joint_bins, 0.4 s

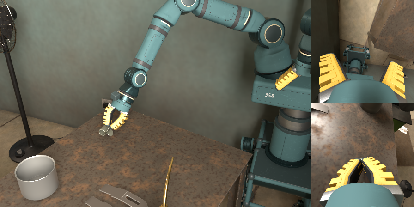R joints 56 45 13 86 -20 -2 -45, 558 -634 69, 62 -25 -75, 1 -94 33, 0. L joints -31 34 -2 94 -19 63 39, 516 -28 303, 0 0 -100, 0 -100 0, 87. Torso joints 99. Camera 1405 -89 750, -79 -34 -51, -39 92 -2

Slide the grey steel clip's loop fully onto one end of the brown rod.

129 131 128 127 127 126 127 0 128 128 128 128 128 128 128 254 128
